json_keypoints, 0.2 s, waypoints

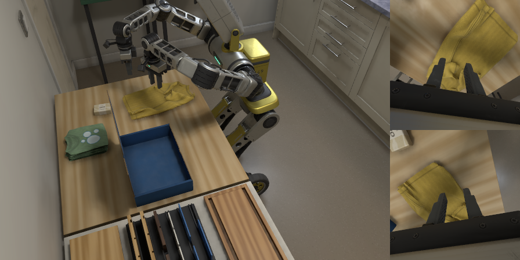R 516 -105 138, 0 0 -100, -20 -98 0, 33. L 425 55 150, 0 0 -100, 50 -87 0, 36. Base. Camera 613 1231 1052, -21 -67 -71, -95 32 -2
{"right": {"points": [516.1, -105.4, 258.3, 521.1, -79.4, 138.3, 510.5, -130.9, 138.2]}, "left": {"points": [425.0, 55.2, 269.8, 439.4, 30.3, 149.9, 411.3, 79.2, 149.6]}, "base": [0.0, 0.0, 0.000]}

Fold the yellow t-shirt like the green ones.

{"right": {"points": [522.0, -104.5, 254.3, 526.0, -78.3, 134.3, 517.5, -130.2, 134.2]}, "left": {"points": [420.9, 49.6, 266.8, 431.2, 22.7, 146.9, 411.1, 75.4, 146.7]}, "base": [-0.2, 0.0, 0.000]}
